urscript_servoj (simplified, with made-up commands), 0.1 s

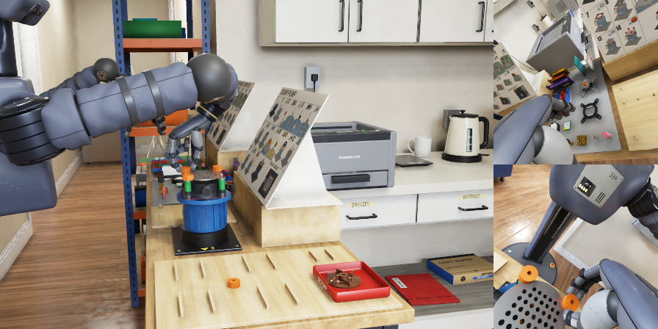R joints 106 16 -107 78 145 -92 -104, 452 -27 193, -3 0 -100, -94 35 3, 19, tips 15 29 124, 24 63 125, 6 63 125, -10 40 61, -21 40 55. L joints 66 71 -41 126 70 -91 47, 471 305 240, 0 0 -100, -100 0 0, 96, tips 15 12 123, 21 -106 124, 4 -106 125, -13 -107 122, -28 -104 102. Torso joints 636. Base. Camera -62 -1149 446, 52 83 -20, 85 -53 -1
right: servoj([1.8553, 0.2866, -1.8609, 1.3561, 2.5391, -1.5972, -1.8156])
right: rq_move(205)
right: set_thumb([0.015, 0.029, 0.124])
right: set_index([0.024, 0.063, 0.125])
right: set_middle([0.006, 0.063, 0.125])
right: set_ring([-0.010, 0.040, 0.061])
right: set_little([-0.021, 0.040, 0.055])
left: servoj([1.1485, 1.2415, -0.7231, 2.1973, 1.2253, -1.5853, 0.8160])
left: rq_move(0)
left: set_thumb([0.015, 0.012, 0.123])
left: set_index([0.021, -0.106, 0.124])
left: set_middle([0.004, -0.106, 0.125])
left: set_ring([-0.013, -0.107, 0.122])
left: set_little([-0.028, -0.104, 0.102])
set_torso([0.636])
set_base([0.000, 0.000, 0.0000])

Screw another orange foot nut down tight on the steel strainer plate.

right: servoj([1.8535, 0.4624, -1.8241, 1.5472, 2.5011, -1.2919, -1.4075])
right: rq_move(245)
right: set_thumb([0.016, 0.039, 0.122])
right: set_index([0.023, 0.059, 0.124])
right: set_middle([0.006, 0.058, 0.124])
right: set_ring([-0.010, 0.040, 0.059])
right: set_little([-0.021, 0.040, 0.053])
left: servoj([1.1482, 1.2444, -0.7215, 2.1976, 1.2273, -1.5842, 0.8147])
